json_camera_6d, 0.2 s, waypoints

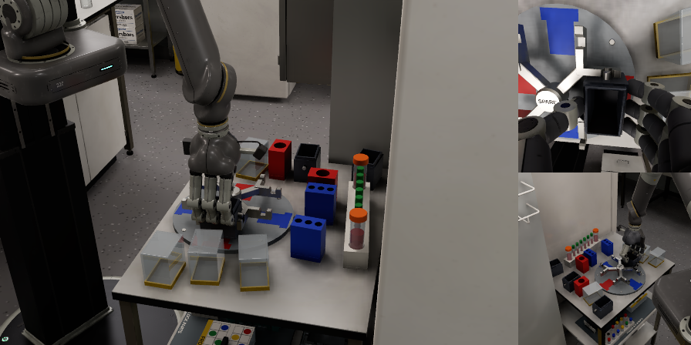R -79 68 1322, 4 84 54, -25 54 -81, 48, tips 0 -36 175, 30 35 178, 0 35 178, -30 35 178. Base. Camera 1637, -2 -87 -50
{"arm": {"position": [-0.079, 0.068, 1.322], "rotation": [0.967, 0.102, -0.233, -0.250, 0.537, -0.806], "gripper": 0.048, "thumb": [0.000, -0.036, 0.175], "index": [0.030, 0.035, 0.178], "middle": [0.000, 0.035, 0.178], "ring": [-0.030, 0.035, 0.178]}, "base": [0.000, 0.000, 0.000]}

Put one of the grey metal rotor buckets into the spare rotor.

{"arm": {"position": [-0.079, 0.076, 1.327], "rotation": [0.967, 0.099, -0.234, -0.250, 0.536, -0.806], "gripper": 0.033, "thumb": [0.000, -0.007, 0.165], "index": [0.030, 0.018, 0.174], "middle": [0.000, 0.018, 0.174], "ring": [-0.030, 0.018, 0.174]}, "base": [0.001, 0.000, 0.000]}
